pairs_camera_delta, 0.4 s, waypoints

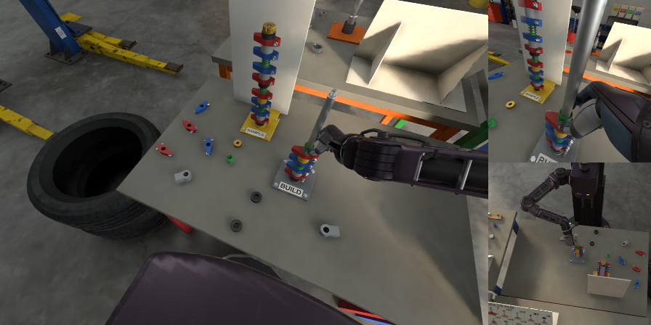R 170 -41 530, -45 28 85, 41 -78 47, 11, tips 12 21 104, 13 52 106, 6 38 52, -8 36 47, -18 35 43. Base. Head 24 59. Camera 1335, 0 -52 -85

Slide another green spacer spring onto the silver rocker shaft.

position x=+6 y=-7 z=-18 grip=+25 thumb thumb_x=+1 thumb_y=-21 thumb_z=+0 index index_x=+0 index_y=+25 index_z=-1 middle middle_x=+0 middle_y=-3 middle_z=+4 ring ring_x=+0 ring_y=-3 ring_z=+3 little little_x=+0 little_y=-1 little_z=+4
